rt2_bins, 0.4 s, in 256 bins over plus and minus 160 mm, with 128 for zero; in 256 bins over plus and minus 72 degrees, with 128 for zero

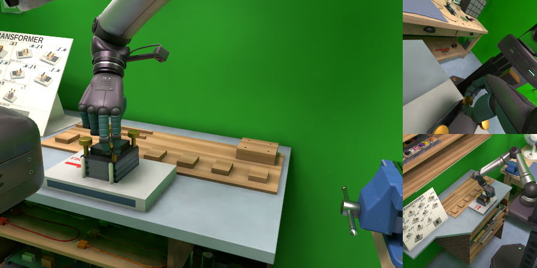R 408 1 108, 0 0 -100, -92 -40 0, 17, tips 14 31 124, 24 62 125, 7 62 125, -11 43 56, -22 42 51. Base. Camera -103 -341 361, 89 29 -34, 33 -94 6

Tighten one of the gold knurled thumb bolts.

0 127 128 128 128 129 85 250 128 128 128 128 128 128 128 128 128 128 128 128 128 128 128 128 128 128
